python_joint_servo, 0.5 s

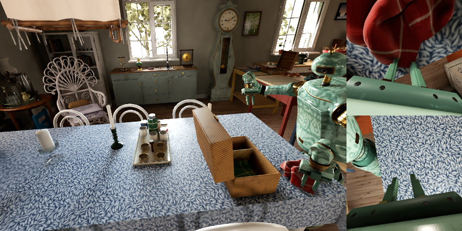R joints 76 50 -36 112 155 -135 5, 469 -211 179, -12 44 -89, 96 27 1, 31. L joints 132 105 -125 133 111 -106 -54, 339 432 24, 0 1 -100, -89 46 1, 31. Torso joints 177. Base. Camera 857 1073 683, 16 -88 -44, -99 -17 -3
right.servo_j([1.333, 0.877, -0.630, 1.960, 2.698, -2.348, 0.081])
right.gripper.move(0.031)
left.servo_j([2.302, 1.835, -2.178, 2.321, 1.942, -1.846, -0.939])
left.gripper.move(0.031)
torso.move(0.177)
base.move(0.000, 0.000, 0.000)

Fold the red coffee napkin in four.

right.servo_j([1.331, 0.876, -0.630, 1.959, 2.697, -2.348, 0.080])
left.servo_j([2.228, 1.820, -2.143, 2.317, 1.909, -1.790, -0.959])
